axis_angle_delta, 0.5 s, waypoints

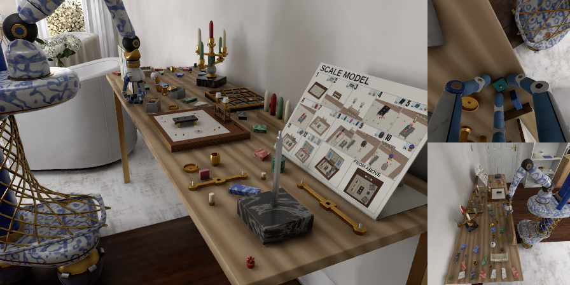R 450 25 775, 0 0 -100, -48 88 0, 35, tips 0 -25 147, 22 13 147, -22 13 147. Base. Camera 179 -1505 1231, 36 84 -40, 92 -39 0

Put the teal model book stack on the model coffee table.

position: 0.0 0.0 0.0; gripper: 0.8; thumb: 0.0 0.8 0.0; index: -0.8 -0.4 -0.1; middle: 0.8 -0.5 -0.1
